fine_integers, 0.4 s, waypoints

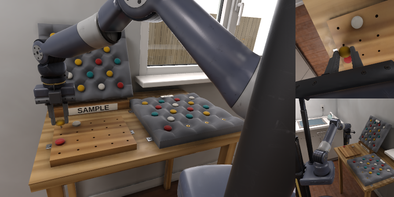R 339 548 57, 0 1 -100, 37 -93 -1, 28. Base. Camera -195 273 359, 93 -2 -37, -1 -100 5
33920,54758,5666,-30800,-5840,-39,2837,0,0,0

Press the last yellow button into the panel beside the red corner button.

36478,40034,7676,-30808,-5843,-19,2112,8,-11,1
